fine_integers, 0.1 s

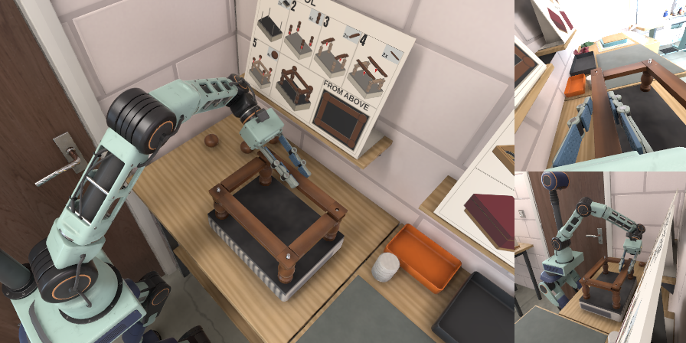R 576 -150 209, 0 -89 -45, -100 -1 3, 35. Base. Camera 130 -486 924, 42 46 -79, 73 -68 -1
57630,-15003,20888,15616,-15142,9291,3507,0,0,0

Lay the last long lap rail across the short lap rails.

57772,-14997,20388,15632,-15141,9308,2559,-12,-11,0
